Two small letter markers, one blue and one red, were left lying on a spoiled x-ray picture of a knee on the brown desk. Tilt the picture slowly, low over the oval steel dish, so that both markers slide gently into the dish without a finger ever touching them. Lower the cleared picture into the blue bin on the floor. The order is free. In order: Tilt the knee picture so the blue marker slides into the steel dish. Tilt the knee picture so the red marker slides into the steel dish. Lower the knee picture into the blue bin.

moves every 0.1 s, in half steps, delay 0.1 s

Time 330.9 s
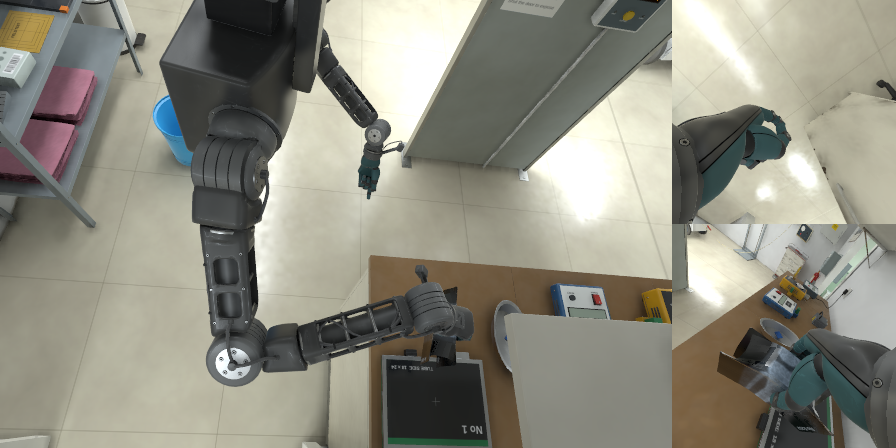C564 R594722292500600500600500494036t515521625i521572626m504571625r488570622e484696273 L573799418495541409498409459000t533422594i529390621m506460564r490463559e509718500

B500499507
B500498510
B501497512
B501496514
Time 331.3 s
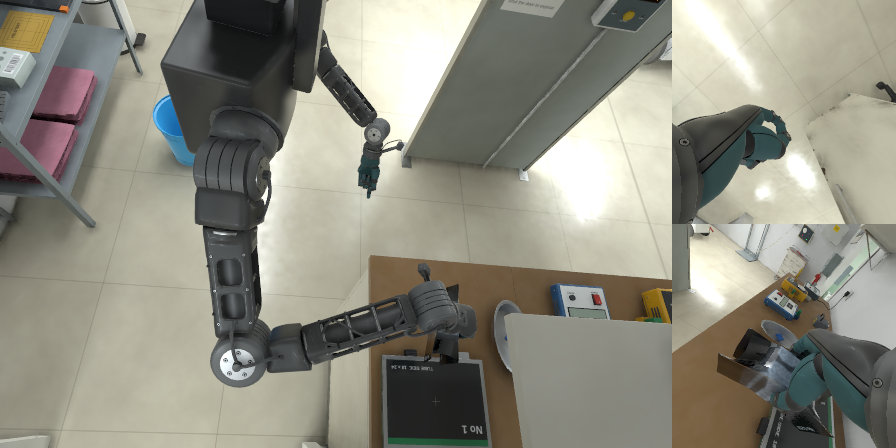C564 R596722294500600500600500497036t515521625i521572626m505571625r488570622e488696272 L572799419497541409499409459000t533422594i529390621m506460564r490463559e506718500

B500496516
B500496517
B501496517
B501496517
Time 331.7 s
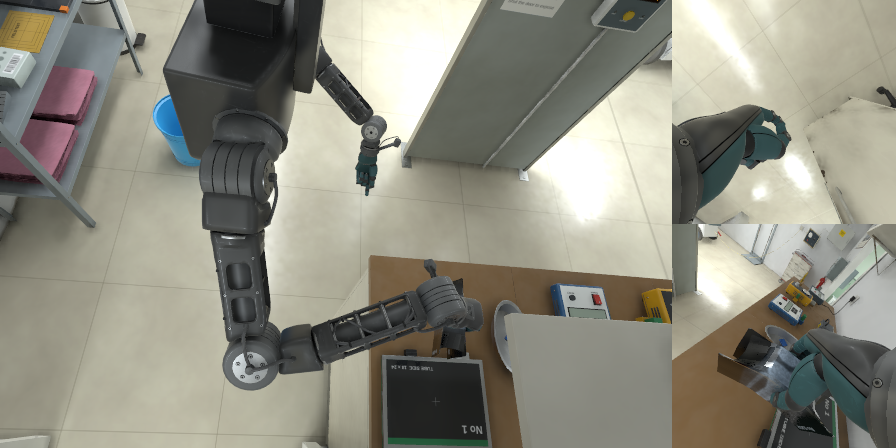C564 R600722297500600500600500501036t515521625i521572626m505571625r488570622e492696271 L571800421501541409501409459000t533422594i529390621m506460564r490463559e502718499

B500496517
B500497517
B501497516
B500497514
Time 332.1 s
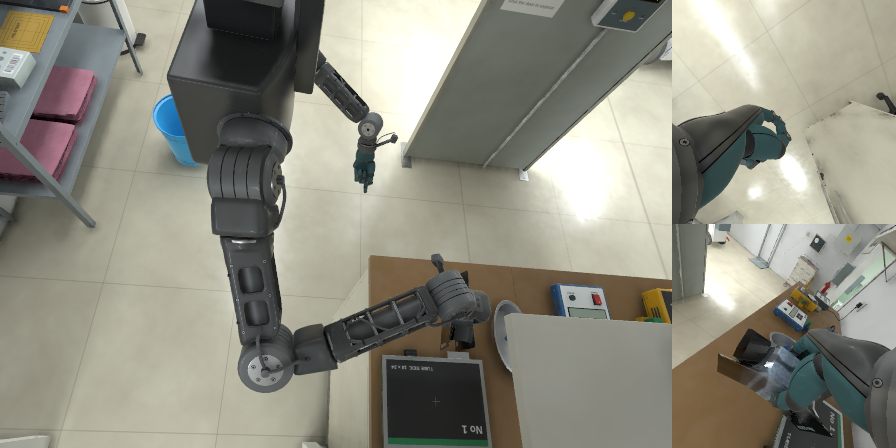C564 R605722302499600500600501505036t515521625i521572626m505571625r488570622e498696270 L570800424505541409503409459000t533422594i529390621m506460564r490463559e497718499

B500497512
B500498510
B500498507
B500499504
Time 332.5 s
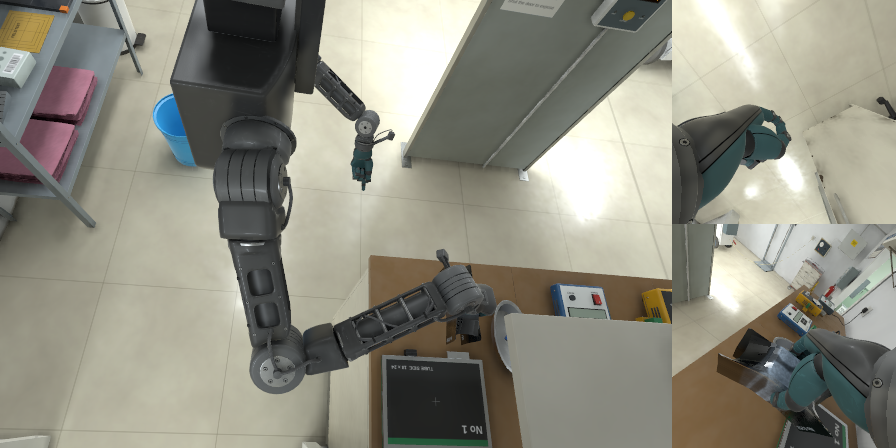C564 R609722306500600500600500509036t515521625i521572626m505571625r488570622e503696270 L570799427509541409504409459000t533422594i529390621m506460564r490463559e493718498

B500499503
B500498511
B500495521
B500495524
